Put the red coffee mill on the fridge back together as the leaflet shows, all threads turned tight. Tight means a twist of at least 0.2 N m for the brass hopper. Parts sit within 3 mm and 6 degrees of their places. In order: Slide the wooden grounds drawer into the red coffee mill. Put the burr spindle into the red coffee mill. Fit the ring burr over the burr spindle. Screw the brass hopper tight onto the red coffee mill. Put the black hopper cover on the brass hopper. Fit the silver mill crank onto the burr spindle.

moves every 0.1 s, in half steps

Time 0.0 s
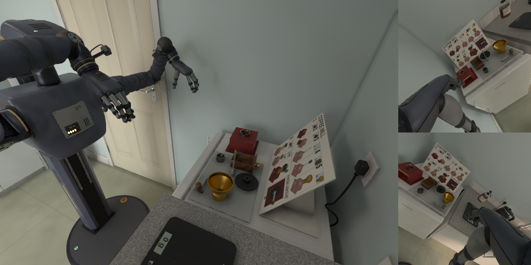C533 R435566387500600500589500455096t515488623i521606624m504606625r487607622l472604602e385523322 L482579479500600501410500544096t515512623i521394624m504394625r487393622l472396602e429582542

hold
R500496500 L500496500
R500490500e500490500 L500488500e500490500
R500478500e500478500 L500478500e500478500
R498468499e500466500 L498470499e500468500
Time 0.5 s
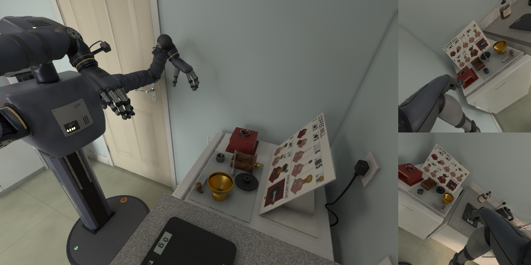C533 R435562387500600500589500455096t515488623i521606624m504606625r487607622l472604602e385521322 L482575479500600501410500544096t515512623i521394624m504394625r487393622l472396602e429579542

R498460499e500460500 L498460499e500460500
R498452499e499456502 L500450500e500454500
R500450500e499456502 L500450500e503452499
R500452500e499458502 L500454500e500454500
R500460500e500460500 L500460500e500460500
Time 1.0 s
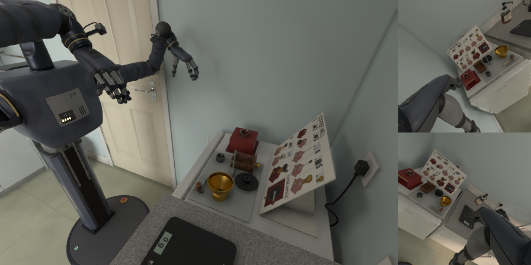C533 R435549387500600500589500455096t515488623i521606624m504606625r487607622l472604602e385509322 L482562479500600501410500544096t515512623i521394624m504394625r487393622l472396602e429567542

R500462500e500460500 L500462500e500462500
R500460500e500460500 L498460499e500460500
R500460500e500462500 L498462499e500462500
R498464499e500462500 L500462500e500464500
R498462499e500462500 L500460500e500462500
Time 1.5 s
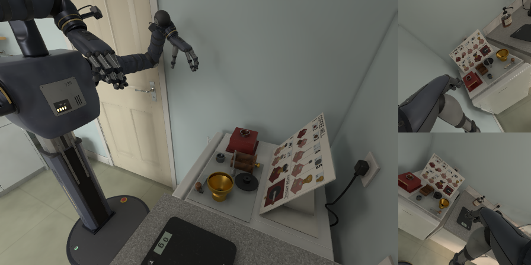C533 R435538387500600500590500455096t515488623i521606624m504606625r487607622l472604602e385498322 L482551479500600501410500544096t515512623i521394624m504394625r487393622l472396602e429556542

R500462500e500462500 L500462500e500462500
R500460500e500462500 L500462500e500460500
R500462500e500462500 L500462500e500462500
R500462500e500462500 L498462499e500462500
R500462500e500462500 L498462499e500462500
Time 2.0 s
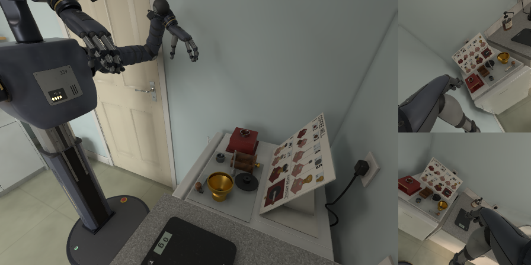C533 R435528387500600500589500455096t515488623i521606624m504606625r487607622l472604602e385488322 L482541479500600501410500544096t515512623i521394624m504394625r487393622l472396602e429546542

R500462500e500462500 L500462500e500462500
R498462499e500462500 L500462500e500462500
R498464499e501462498 L500464500e500464500
R500462500e501460498 L500460500e500462500
R500462500e500460500 L500462500e500462500
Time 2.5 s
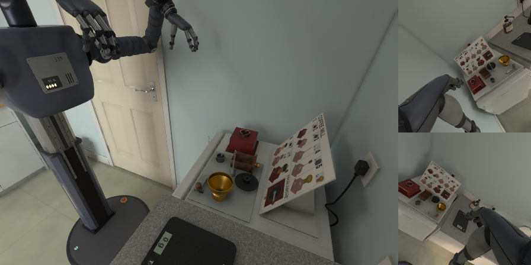C533 R435517387500600500589500455096t515488623i521606624m504606625r487607622l472604602e385477322 L482530479501600501410500544096t515512623i521394624m504394625r487393622l472396602e429535542

R500470500e501464498 L498470499e497468501
R500480500e503472499 L498480499e497478501
R500490500 L500490500
hold
hold
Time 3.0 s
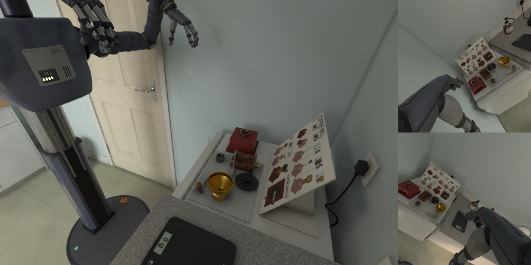C533 R435514387500600500589500455096t515488623i521606624m504606625r487607622l472604602e385471322 L482526479500600501410500544096t515512623i521394624m504394625r487393622l472396602e428530542

hold
hold
R486498481500486500500
R475498461500472500500
R470498443500460500500
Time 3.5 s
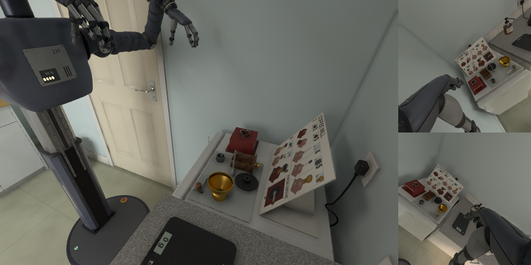C533 R432513382500600500595500469096t515488623i521606624m504606625r487607622l472604602e382474315 L482526480500600501410500544096t515512623i521394624m504394625r487393622l472396602e429530542

R465498433500452500500
R466500431500450500500
R469500437500452500500
R475500453500460500500
R483498468500472500500
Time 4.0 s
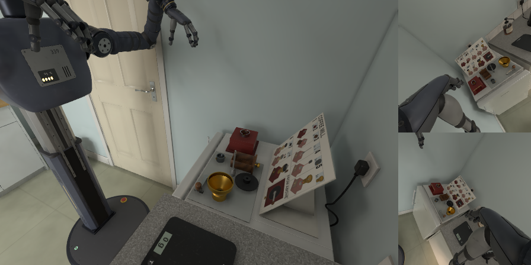C533 R424513366500600500600500508096t515488623i521606624m504606625r487607622l472604602e365492296 L482526479500600501410500544096t515512623i521394624m504394625r487393622l472396602e429530542

R491498485499486502500
R498500496
hold
R502500501500500500500
B501500500
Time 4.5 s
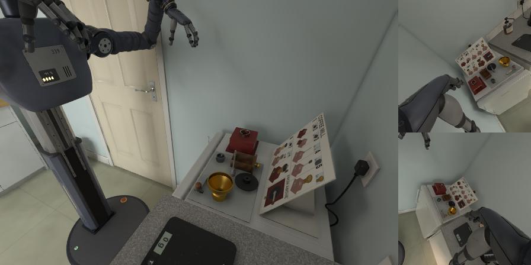C533 R423513364500600500599500515096t515488623i521606624m504606625r487607622l472604602e363494294 L482526480500600501410500544096t515512623i521394624m504394625r487393622l472396602e429530542

B508500496
B521500489
B535499480
B547499474
R516506486 L516506486 B555499471
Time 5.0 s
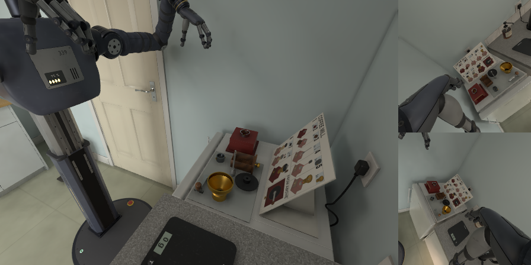C533 R431513355500600499600500509096t515488623i521606624m504606625r487607622l472604602e368494287 L496526467501600500413501549096t515512623i521394624m504394625r487393622l472396602e447530531

B558498470
B557498469
B552499474
B543499479
B530499483
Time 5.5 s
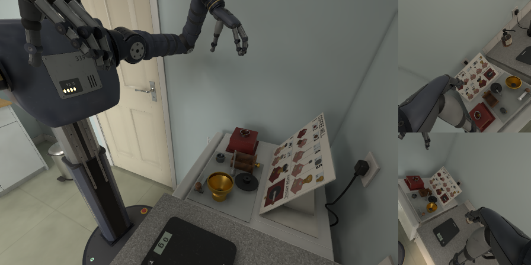C533 R451514328500600500600500498096t515488623i521606624m504606625r487607622l472604602e379494271 L528527432500600501419500559096t515512623i521394624m504394625r487393622l472396602e483530506

B516500490
L492496509
hold
hold
R499498502
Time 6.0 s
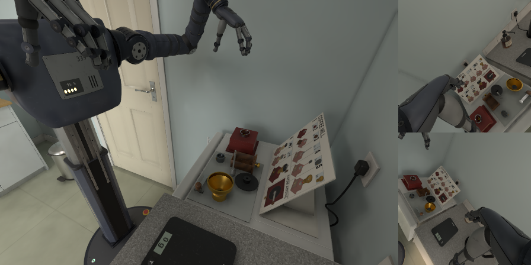C533 R451513328500600500600500497096t515488623i521606624m504606625r487607622l472604602e380494269 L529526432501600501419500559096t515512623i521394624m504394625r487393622l472396602e488530502

hold
hold
hold
hold
hold
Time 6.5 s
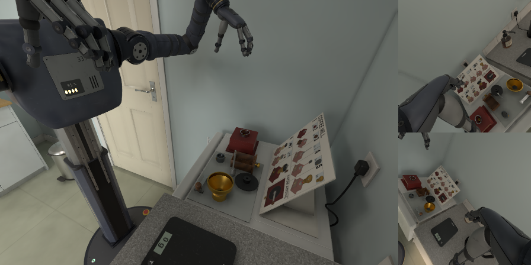C533 R452513327500600500600500497096t515488623i521606624m504606625r487607622l472604602e380494269 L530526431501600501419500559096t515512623i521394624m504394625r487393622l472396602e488530502

hold
Li501500500r500508501l500501501
Li502500500m501500500r500538496l502520507
Lm502500500r502562471l505552498
Li502500500r502552451l507562471
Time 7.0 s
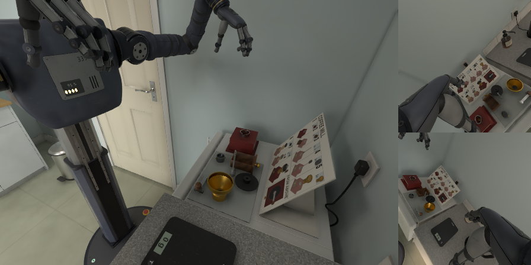C533 R452513327500600500600500497096t515488623i521606624m504606625r487607622l472604602e380494269 L530526431501600501419500559096t515512623i523394624m505394625r488448605l475436606e488530502

Lr503525452l505540452
hold
Ll500499483
Ll501500498
L504514498500506500500t500499500i500504501m500501500r500500499l500499498
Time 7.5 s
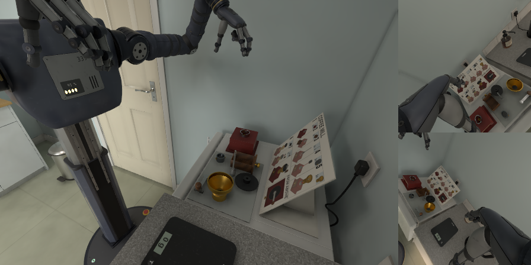C533 R452513327500600500600500497096t515488623i521606624m504606625r487607622l472604602e380494269 L530526431501600501419500559096t515512623i524395624m506394625r490460567l479462561e488530502

L510538495501514498500t500491502i499507502m500504500r500499498l500500498
L518564490503524495500t500497501i500503501m500503500r500500499l500499498
L525584487503532495500t500491502i500504501m500503500
L526594486505536496500t500501500i500499500
L529598485504538493500
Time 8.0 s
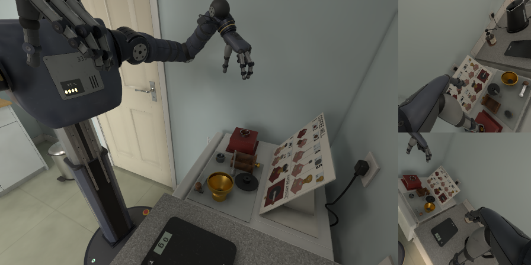C533 R452513327500600500600500497096t515488623i521606624m504606625r487607622l472604602e380494269 L536547428504600504439500579092t515506625i524400626m506398625r490460566l479461559e485540503

L529598485503538492500e480530506
L527598484503538492500
L526598486503538492500
L529598485501538491500
L529598485501538491500
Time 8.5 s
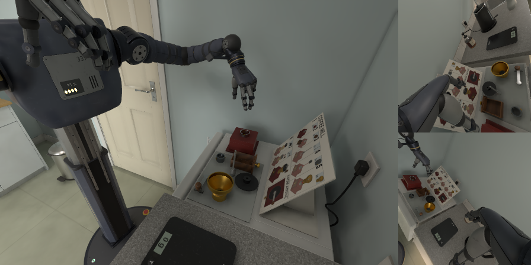C533 R451513327500600500600500497096t515488623i521606624m504606625r487607622l472604602e380494269 L543572424512599504469500595095t515508624i524399626m506398625r490460566l479461559e482545503

L529596485501538491500e521474492
L526590486500536493500
L524578489500530493500e529474485
L521570492500528493500e518524479
L523574491499528494500e511572467
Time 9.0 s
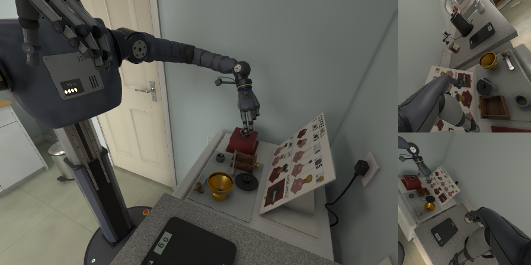C533 R452513327500600500600500497096t515488623i521606624m504606625r487607622l472604602e380494269 L551598421519598499503500600095t515508624i524399626m506398625r490460566l479461559e488541500

L520582487499530494500
L520584487499530494500
L520584487499530494500
L521580490500528493500
L520578491500526493500
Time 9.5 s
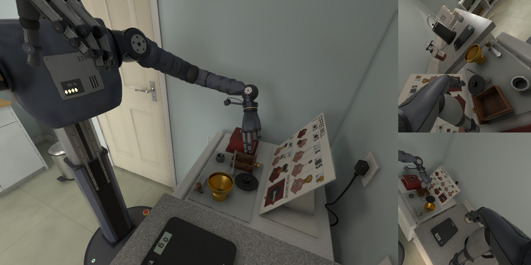C533 R452513327500600500600500497096t515488623i521606624m504606625r487607622l472604602e380494269 L557621417522597493531500595095t515508624i524399626m506398625r490460566l479461559e491562486

L517568492499524494500
L511556493498520496500
L508532495499512497500
L503510499
hold
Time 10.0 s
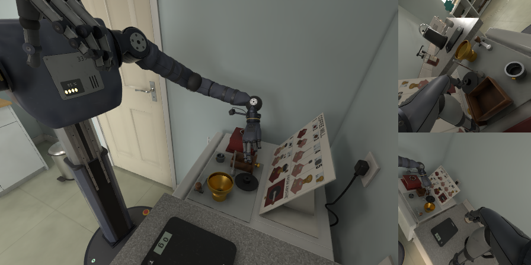C533 R452513327500600500600500497096t515488623i521606624m504606625r487607622l472604602e380494269 L559631416523597489542500591095t515508624i524399626m506398625r490460566l479461559e494570477

hold
hold
L500500500
L500508500
L496524500
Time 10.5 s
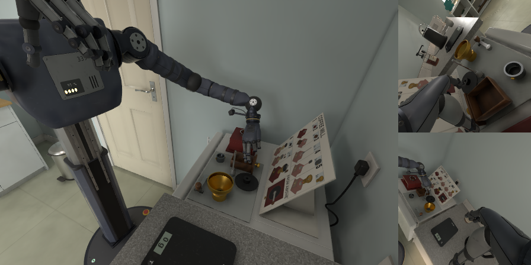C533 R452513327500600500600500497096t515488623i521606624m504606625r487607622l472604602e380494269 L559632416523597489542500591095t515508624i524399626m506398625r490460566l479461559e494570477

L493538500
L496544500
L498542499
L500534500
L500524500
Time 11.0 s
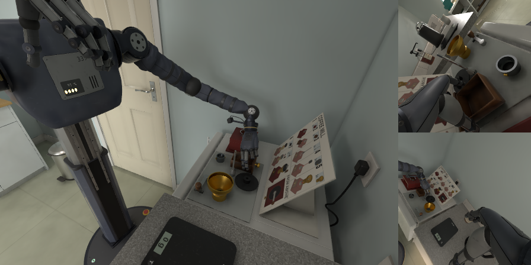C533 R452513327500600500600500497096t515488623i521606624m504606625r487607622l472604602e380494269 L558643416523597489542500591095t515508624i524399626m506398625r490460566l479461559e493574473

hold
hold
hold
hold
Lt500496500i500502500m500505500
hold
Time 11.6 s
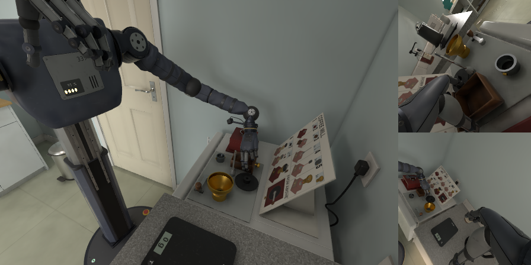C533 R452513327500600500600500497096t515488623i521606624m504606625r487607622l472604602e380494269 L558644416523597489542500591092t515507625i524400626m506399625r490460566l479461559e493574472

Lt500496500i500502499m500505500
Lt500496500i500503499m500505500
Lt500496500i500503500m500505500
Lt500496500i500505500m500505500
Lt500496500i500505500m501505500
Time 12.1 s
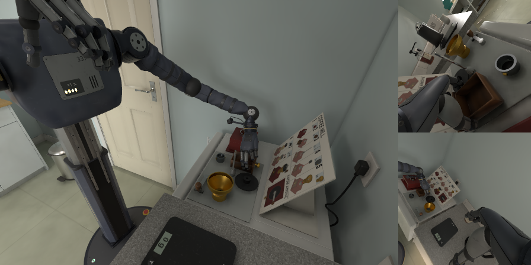C533 R452513327500600500600500497096t515488623i521606624m504606625r487607622l472604602e380494269 L558644416523597489542500591077t515499625i523406626m506409625r490460566l479461559e493574472

Lt500496500m501505500
Lt500501500i500505500m501500500
Li500505500
Li500505500
Lt500487500m499506499
Lt501471499i499510500m499513499r500500497l500500497
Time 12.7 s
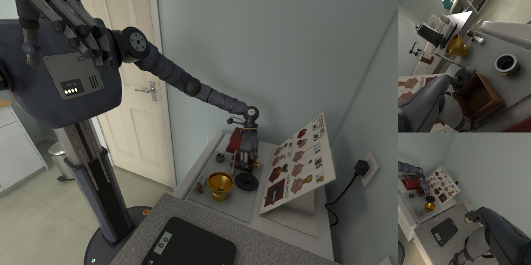C533 R452513327500600500600500497096t515488623i521606624m504606625r487607622l472604602e380494269 L558644416523597489542500591073t515499625i524412625m507410625r490460566l479461559e493574472

Lt502459495i499517500m499518498l501500497
L498496499i499519499m500518497r500500497
L498486499t503461494i499521499m500520497r500500497l501499498
L500472500l500500498
L500452500r500500497l500500498
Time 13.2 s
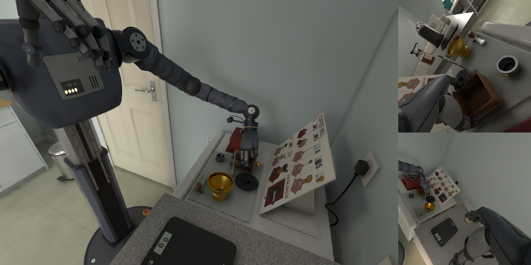C533 R452513327500600500600500497096t515488623i521606624m504606625r487607622l472604602e380494269 L558641416523597489542500591070t515496625i524411626m507411625r490460561l479460555e493573474

L501434503r500500497l500500498
L498420503500498500500e505464537
L487424509500488500500r500499498l500499498e496458552
L467448522500466500500
L451472533500450500500
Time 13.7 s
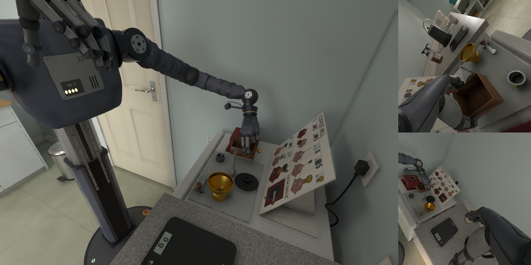C533 R452513327500600500600500497096t515488623i521606624m504606625r487607622l472604602e380494269 L555623418525597493530499595070t515496625i524411626m507411625r491460558l479459552e490563487

L447488535500448500500r499499499l500499499e460420586
L449496532498448499500
L452500527498452499500e482412550
L453502522499456502500r500498499e473454535
L454502520499458502500e437522531
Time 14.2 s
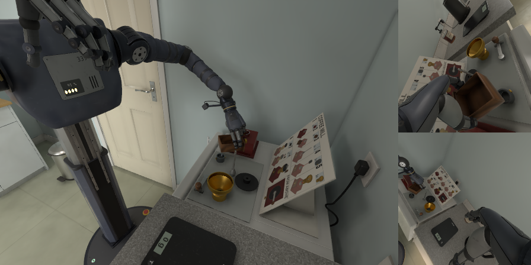C533 R452513327500600500600500497096t515488623i521606624m504606625r487607622l472604602e380494269 L543621426527596503488500599070t515496625i524411626m507411625r490459557l478458551e481543504

L447502528499450502500e397576527
L442502539502442501500e373600514
L441500541503438499500e367600496
L440500538503436499500
L444502536503436499500
